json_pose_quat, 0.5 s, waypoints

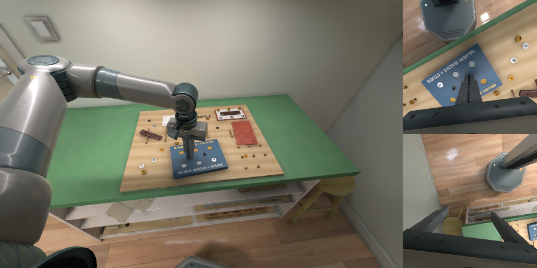R 347 -493 319, 0 0 -100, 0 100 0, 128. L 506 146 43, 0 0 -100, 0 100 0, 3. Base. Head 12 44. Camera 134 16 544, 70 16 -70, 22 -98 0
{"right": {"position": [0.347, -0.493, 0.319], "rotation": [0.001, 0.000, -1.000, -0.001], "gripper": 0.128}, "left": {"position": [0.506, 0.146, 0.043], "rotation": [0.000, 0.000, -1.000, 0.002], "gripper": 0.003}, "base": [0.000, 0.000, 0.000], "head": [0.217, 0.773]}

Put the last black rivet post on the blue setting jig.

{"left": {"rotation": [0.001, 0.001, -1.000, 0.000], "gripper": 0.020}}
